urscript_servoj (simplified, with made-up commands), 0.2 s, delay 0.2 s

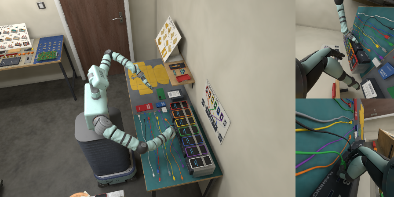R joints 59 44 -67 67 115 -37 -85, 614 -161 37, 57 1 -82, -8 100 -5, 5, tips 17 26 90, 15 50 91, 6 38 53. L joints 66 94 -63 127 95 -27 -27, 470 219 276, 59 -4 -81, -18 97 -17, 81, tips 13 10 103, 18 -89 104, 3 -90 105. Torso joints 279. Base. Camera 243 -1133 1635, 10 66 -75, 98 -19 -3
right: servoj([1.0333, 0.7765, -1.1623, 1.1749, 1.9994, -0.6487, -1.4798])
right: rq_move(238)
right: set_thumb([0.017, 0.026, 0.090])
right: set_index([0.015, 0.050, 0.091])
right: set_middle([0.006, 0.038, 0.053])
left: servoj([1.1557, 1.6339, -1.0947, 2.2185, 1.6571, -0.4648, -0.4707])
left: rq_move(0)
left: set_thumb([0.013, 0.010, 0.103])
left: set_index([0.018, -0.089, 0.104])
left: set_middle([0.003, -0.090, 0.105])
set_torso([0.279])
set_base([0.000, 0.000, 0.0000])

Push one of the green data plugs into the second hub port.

right: servoj([1.0382, 0.7537, -1.1490, 1.1304, 2.0183, -0.6706, -1.5064])
right: rq_move(255)
right: set_thumb([0.016, 0.043, 0.082])
right: set_index([0.018, 0.035, 0.082])
right: set_middle([0.006, 0.038, 0.052])
left: servoj([1.1565, 1.6276, -1.0959, 2.2111, 1.6618, -0.4675, -0.4753])
set_base([0.000, 0.000, 0.0003])
